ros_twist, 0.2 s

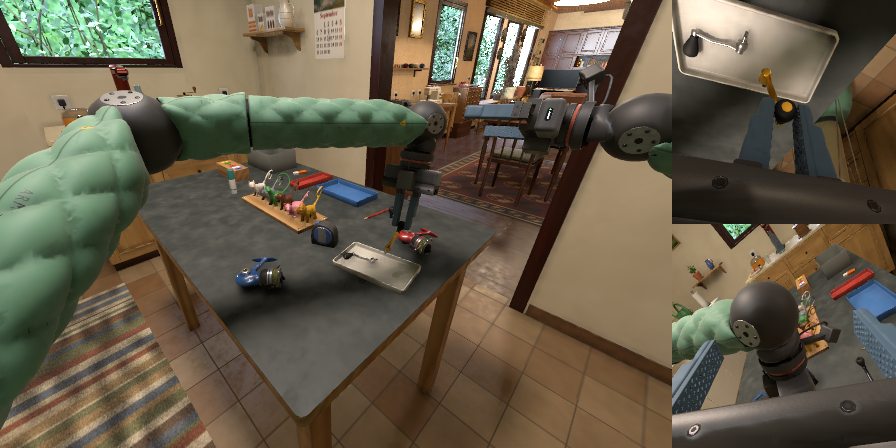R 670 -329 342, 76 65 -7, 58 -72 -38, 110. L 681 -203 132, -22 17 -96, -62 -79 0, 17. Camera 151 -14 429, 87 -7 -48, -8 -100 0

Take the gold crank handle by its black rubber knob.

right_twist: {linear: {x: 0.000, y: 0.000, z: 0.000}, angular: {x: 0.00, y: 0.00, z: 0.00}}
right_gripper: {position: 0.110}
left_twist: {linear: {x: -0.001, y: 0.000, z: 0.006}, angular: {x: 0.00, y: 0.00, z: 0.00}}
left_gripper: {position: 0.000}
